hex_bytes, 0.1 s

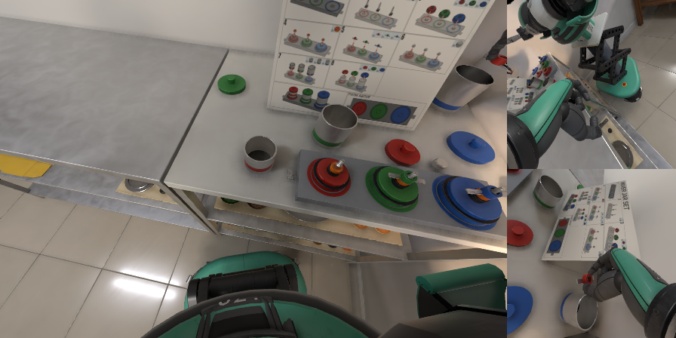R 531 171 379, 13 96 24, -88 0 48, 10, tips 15 29 124, 15 63 125, 7 44 67, -10 41 60, -21 41 54. L -427 239 141, 1 100 1, -88 0 47, 21, tips 16 -22 106, 17 -73 108, 6 -44 74, -9 -40 66, -21 -39 59. Base. Camera 350, 3 87 49, 100 -4 0

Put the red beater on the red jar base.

92B87B7BB7D180A751FFF8008008008027F17FC8007FC7F38008008007FD8067F3800800800800800800C65800800800800800800800800800800800800800800800800800800
